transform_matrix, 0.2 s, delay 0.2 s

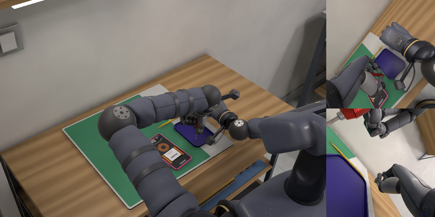R 680 -109 835, 77 -5 -64, 62 31 72, 0, tips 35 65 102, 21 42 64, 5 40 64, -10 38 59, -22 38 55. L 527 -13 874, -16 1 -99, -99 -1 16, 0, tips 17 -36 106, 19 -57 108, 6 -45 63, -10 -43 56, -22 -42 51. Base. Camera -283 470 1796, 69 -31 -66, -39 -92 2
right matrix: -0.161 0.617 0.770 0.680 0.951 0.306 -0.046 -0.109 -0.264 0.725 -0.636 0.835; gripper: 0.000; thumb: 0.035 0.065 0.102; index: 0.021 0.042 0.064; middle: 0.005 0.040 0.064; ring: -0.010 0.038 0.059; little: -0.022 0.038 0.055
left matrix: 0.004 -0.987 -0.162 0.527 -1.000 -0.006 0.014 -0.013 -0.015 0.162 -0.987 0.874; gripper: 0.000; thumb: 0.017 -0.036 0.106; index: 0.019 -0.057 0.108; middle: 0.006 -0.045 0.063; ring: -0.010 -0.043 0.056; little: -0.022 -0.042 0.051
base: 0.000 0.000 0.000

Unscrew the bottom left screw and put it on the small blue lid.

right matrix: -0.161 0.617 0.770 0.680 0.951 0.306 -0.046 -0.109 -0.264 0.725 -0.637 0.836; thumb: 0.034 0.065 0.102; index: 0.021 0.042 0.065; little: -0.022 0.037 0.055
left matrix: -0.279 -0.948 -0.153 0.538 -0.960 0.274 0.054 -0.026 -0.009 0.162 -0.987 0.861; thumb: 0.017 -0.042 0.103; index: 0.019 -0.053 0.106; ring: -0.010 -0.043 0.057; little: -0.021 -0.042 0.051
